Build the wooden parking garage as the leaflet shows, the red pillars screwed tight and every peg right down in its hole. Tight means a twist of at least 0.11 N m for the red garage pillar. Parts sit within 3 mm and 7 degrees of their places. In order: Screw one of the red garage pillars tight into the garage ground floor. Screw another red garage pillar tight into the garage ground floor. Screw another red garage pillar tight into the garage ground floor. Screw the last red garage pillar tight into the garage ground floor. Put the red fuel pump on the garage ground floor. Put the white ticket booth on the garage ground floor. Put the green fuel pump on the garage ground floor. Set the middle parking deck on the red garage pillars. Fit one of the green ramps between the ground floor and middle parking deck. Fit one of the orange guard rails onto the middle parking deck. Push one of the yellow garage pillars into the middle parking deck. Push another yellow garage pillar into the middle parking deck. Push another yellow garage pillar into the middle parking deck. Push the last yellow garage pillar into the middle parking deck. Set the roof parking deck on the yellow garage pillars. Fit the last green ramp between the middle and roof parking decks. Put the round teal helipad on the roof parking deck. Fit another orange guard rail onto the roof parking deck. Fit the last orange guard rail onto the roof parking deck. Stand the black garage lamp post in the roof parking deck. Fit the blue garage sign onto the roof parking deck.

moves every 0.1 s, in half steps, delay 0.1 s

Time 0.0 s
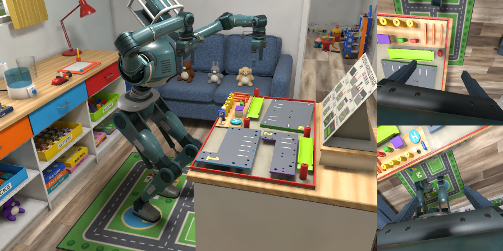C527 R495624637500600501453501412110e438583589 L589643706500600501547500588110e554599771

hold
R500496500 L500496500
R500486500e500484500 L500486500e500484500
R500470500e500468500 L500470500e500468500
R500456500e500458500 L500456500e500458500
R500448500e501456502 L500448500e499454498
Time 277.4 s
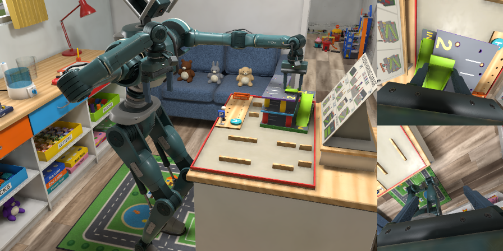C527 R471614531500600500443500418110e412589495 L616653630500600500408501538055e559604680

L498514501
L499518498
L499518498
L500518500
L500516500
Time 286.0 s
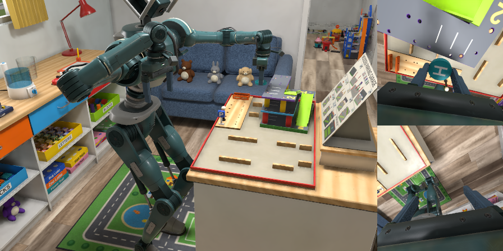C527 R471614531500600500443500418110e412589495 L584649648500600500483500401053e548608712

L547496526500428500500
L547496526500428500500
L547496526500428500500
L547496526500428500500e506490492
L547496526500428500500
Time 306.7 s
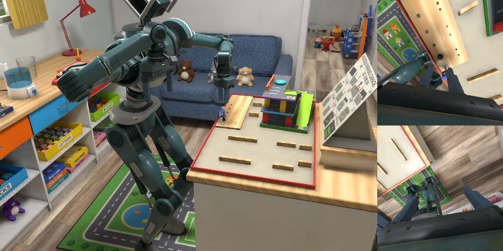C527 R471614531500600500443500418110e412589495 L537670639500600500553500415033e545617714

L503544497501500502500
L502552499
L500546500
L500534500
L500518500
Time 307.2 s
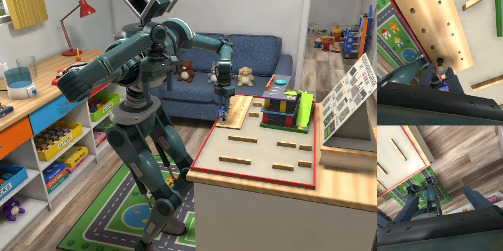C527 R471614531500600500443500418110e412589495 L538680639500600501553501415033e544621714

hold
hold
L500500500500498500493
hold
hold
hold
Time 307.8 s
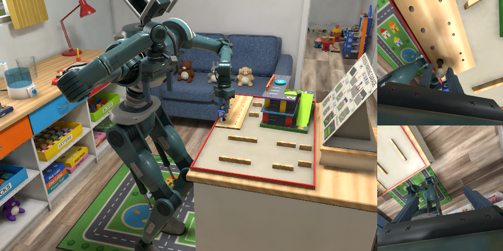C527 R471614531500600500443500418110e412589495 L537682639500600501553501415033e543622714

hold
hold
L500500500500500500493
hold
L500500500500500500493
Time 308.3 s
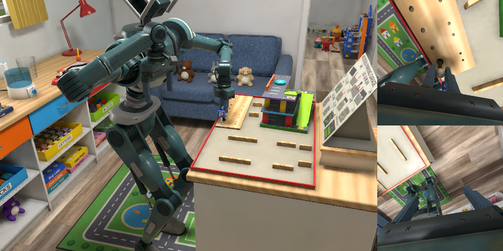C527 R471614531500600500443500418110e412589495 L537682639500600501553501415020e543622714

hold
hold
hold
L500484500
L504464499
L520448493
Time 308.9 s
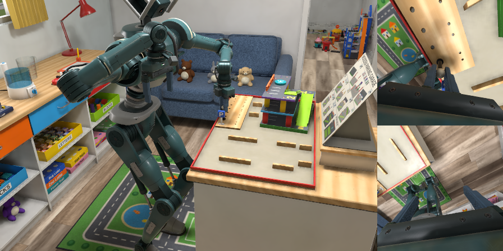C527 R471614531500600500443500418110e412589495 L538680639500600501553501415019e543622714

L539438488
L563430481
L579424479
L584420476
L586418475499502498500
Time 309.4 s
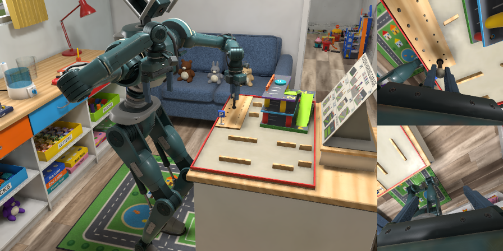C527 R471614531500600500443500418110e412589495 L555660634499600501553501415019e549614708

L585420473e526462463
L586420475e527456457
L586420475e525444458
L584422476e522434458
L582428476e520434455
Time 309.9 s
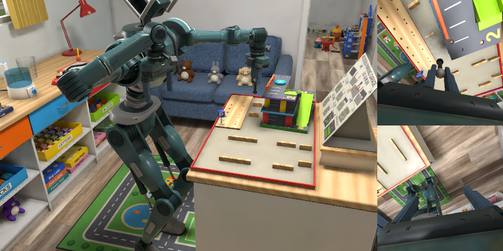C527 R471614531500600500443500418110e412589495 L577638628499600500553501415019e556600697

L577442477e512438456
L560486484e509466467
L538530489
L517548496
L506540498
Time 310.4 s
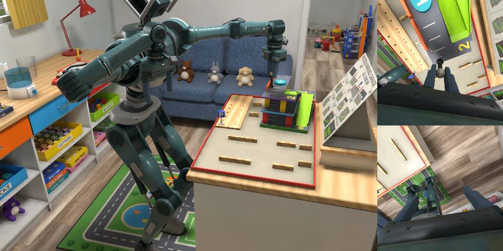C527 R471614530500600500443500418110e412589495 L590636624499600500553500415019e558593690

L500522500
hold
hold
hold
L500504500
L500510500
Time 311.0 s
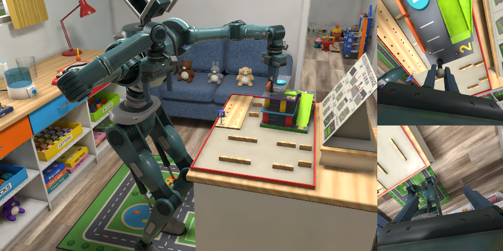C527 R471614531500600500443500418110e412589495 L591640624500600500553500415019e558596690

L501514502503500500500
L501518502
L502520499500500500500
L500522500
L500518500
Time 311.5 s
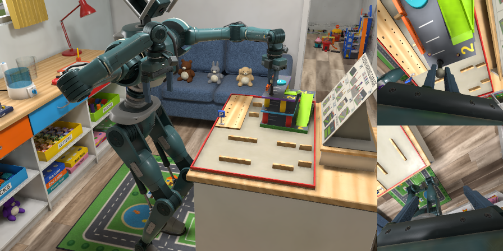C527 R471614530500600500443500418110e412589495 L591645624500600501553501415020e558598690

L500512500
L500510500
hold
L500508500
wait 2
L500502500500500500514
L500500500501500502500
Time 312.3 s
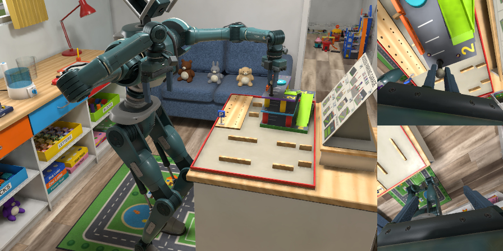C527 R471614531500600500443500418110e412589495 L591645624500600500553500415019e558598690

L500486500
L498468501
L496446501
L490434501500504500493
L460454502500518500500
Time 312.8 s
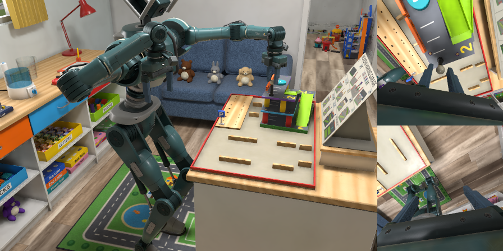C527 R471614530500600500443500418110e412589495 L591639624500600501553501415033e558595690

L431490505500532500494
L413528508500538500500
L410552508500540500500
L407566507500540500500
L409568506501540502500
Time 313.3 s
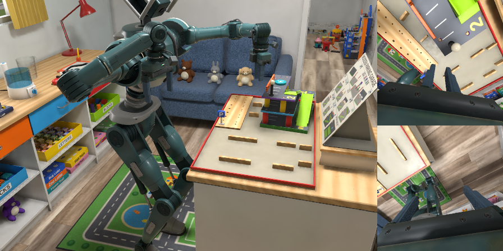C527 R471614531500600500443500418110e412589495 L573638625500600501528501404024e556596697

L409568506500540503500
L409568506500542503500
L408566509500540500500
L410564508500538500500e496526501
L421558506498536501500e496524495
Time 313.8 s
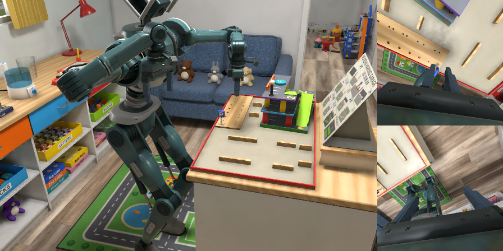C527 R471614531500600500443500418110e412589495 L549656627500600501491501400024e554605701

L436550504500530503500e498524491
L459542503501518502500
L480532501500508500500
L493518501
hold
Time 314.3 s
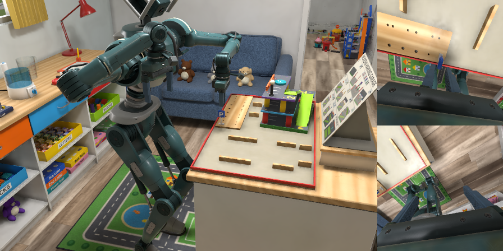C527 R471614530500600500443500418110e412589495 L534669628500600501469501405024e554611700

L500500500500500500500
hold
L502502499
L500516500
L499532498
L499544498
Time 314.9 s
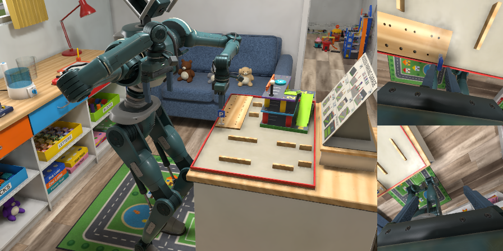C527 R471614530500600500443500418110e412589495 L534672628500600501469501405024e553612700

L500550500497500500500
L500546500
L500536500500500500500
L500520500
hold
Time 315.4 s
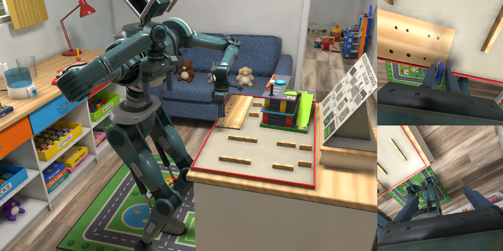C527 R471614531500600500443500418110e412589495 L534683628500600500469500405024e552617700

hold
L500498500500500500475
hold
hold
hold
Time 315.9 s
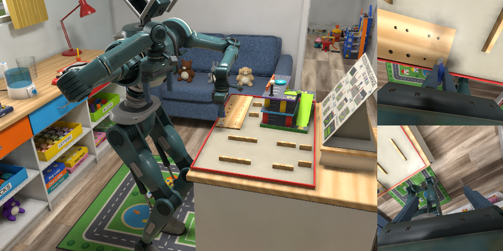C527 R471614530500600500443500418110e412589495 L534683628500600500469500405011e552618700

hold
hold
L500484500
L503464500
L509446505500494500500
L523436512500486500500
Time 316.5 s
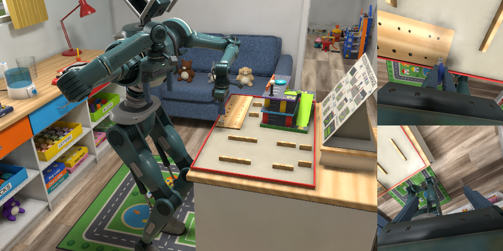C527 R471614530500600500443500418110e412589495 L534678628500600500469500405011e552616700

L547432526500474500500e495452535
L568434537500462500500e487452550
L584438544500454500500
L591440549500450500500
L594438550500448500500
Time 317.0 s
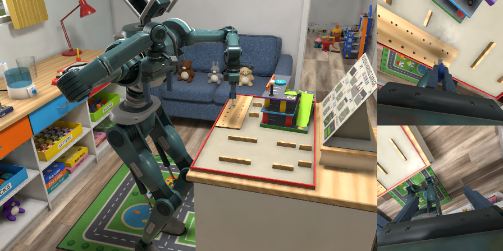C527 R471614531500600500443500418110e412589495 L550661637500600500500500400011e550606710

L594438550500446500500
L594438550500448500500
L595438551500448500500
L595438551500448500500
L594440550502448499500
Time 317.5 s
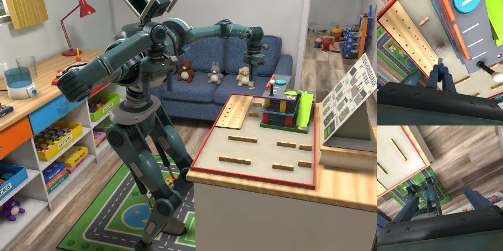C527 R471614531500600500443500418110e412589495 L575644650500600499547500412011e545599718

L594440550502448499500
L595438548502448499500
L594438550502448499500
L591446546502450499500e517470470
L576476538502458499500
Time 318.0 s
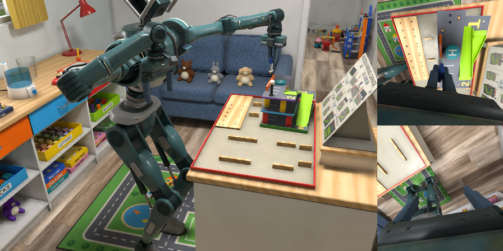C527 R471614530500600500443500418110e412589495 L600628663499600500583500444011e548594714

L557508531502468499500
L533530517502482499500
L512534505
L502522499
L500508500
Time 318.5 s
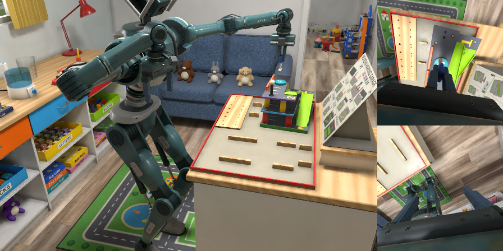C527 R471614531500600500443500418110e412588495 L610631669500600501592500461011e550593710

hold
hold
L505506512
L511514525
L517522543
L522528555
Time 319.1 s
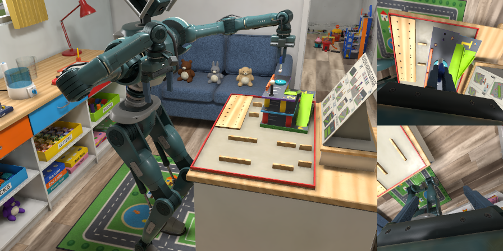C527 R471614530500600500443500418110e412588495 L611633671500600500592500461011e550593711

L524530560497498500500
L522528557
L517522546
L513514531
L507506515
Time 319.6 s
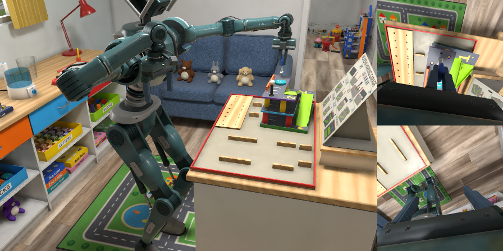C527 R471614531500600500443500418110e412588495 L617640685500600499592500462011e548595714

L502502506
hold
L500500500
hold
L500506497
L502512499503502500500
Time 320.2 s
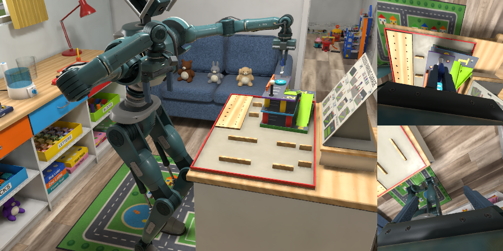C527 R471614530500600500443500418110e412588495 L618641688500600499592500462011e548596714

L500518500
L500520500
L498520501
L500518500
L500508500
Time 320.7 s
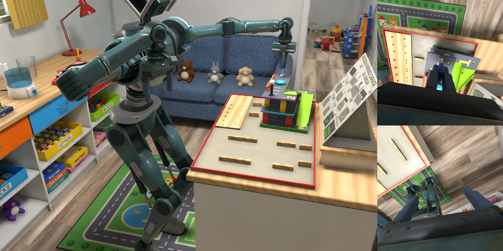C527 R471614530500600500443500418110e412588495 L618645687500600501592500461011e548597714

hold
hold
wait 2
L500500500500500500514
L500498500
L500484500
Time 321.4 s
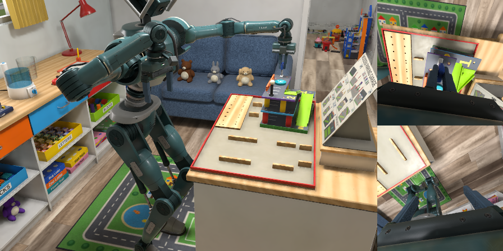C527 R471614530500600500443500418110e412588495 L618645687500600501592500461017e548597714

L499464498
L493446498498502501500
L483438496498504501540
L461440494500510500540
L434450490500516500536
